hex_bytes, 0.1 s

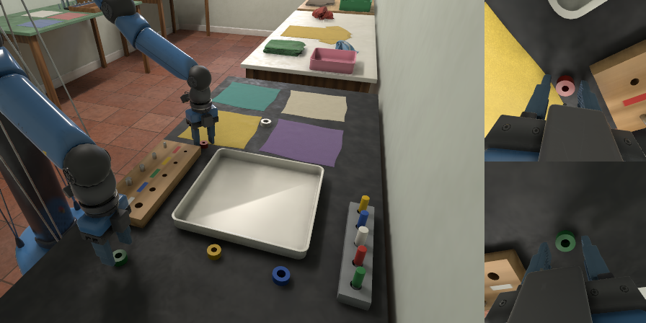R -270 554 455, 1 100 0, -30 0 -95, 50. L -128 573 928, 0 100 0, -84 0 -54, 44. Base. Camera 594, 0 58 82, 100 0 0

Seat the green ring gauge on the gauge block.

800800800800800800775800800800800800800883800800800
